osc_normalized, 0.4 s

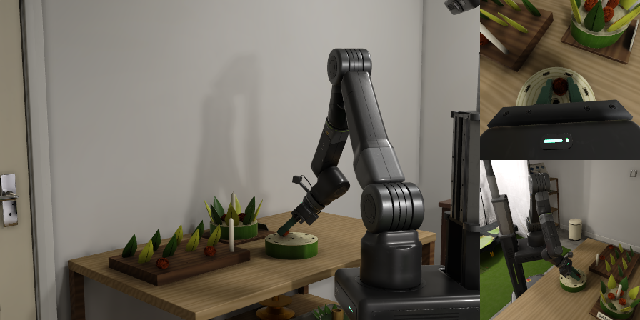R 250 -478 66, 67 -27 -70, -37 -93 0, 28. Base. Camera 536 1431 533, -8 -99 -13, -100 8 -1

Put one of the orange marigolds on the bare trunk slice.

[0.000, 0.000, 0.000, 0.000, 0.000, 0.000, 0.50, 0.000, 0.000, 0.000]
